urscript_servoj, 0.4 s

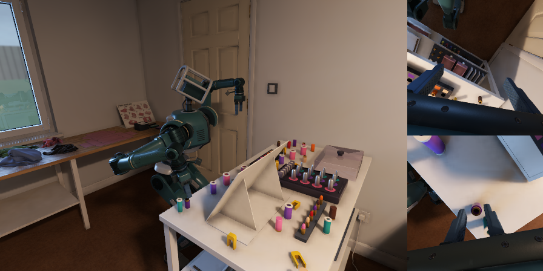R joints 114 122 -96 127 -83 98 -37, 235 -460 74, 16 15 -98, 71 -71 0, 33. L joints 28 132 -2 119 138 -97 20, 251 370 278, 0 0 -100, 0 100 0, 110. Torso joints 248. Base. Camera 649 -1223 603, -38 88 -30, 92 39 -3
servoj([1.9827, 2.1244, -1.6811, 2.2243, -1.4571, 1.7165, -0.6445]) # right
rq_move(179) # right
servoj([0.4970, 2.3115, -0.0278, 2.0728, 2.4121, -1.6858, 0.3488]) # left
rq_move(0) # left
set_torso([0.248])
set_base([0.000, 0.000, 0.0000])

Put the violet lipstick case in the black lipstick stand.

servoj([1.9684, 2.1374, -1.6988, 2.2236, -1.4806, 1.6961, -0.6603]) # right
set_base([0.000, 0.000, -0.0001])
